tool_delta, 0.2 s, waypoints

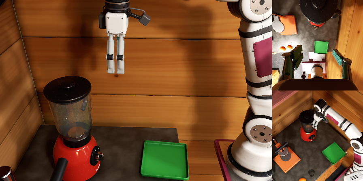R -53 319 652, -3 100 1, 6 -1 100, 91. Camera 782, 0 54 84, 100 0 0

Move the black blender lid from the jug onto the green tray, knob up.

R547502524500502500496
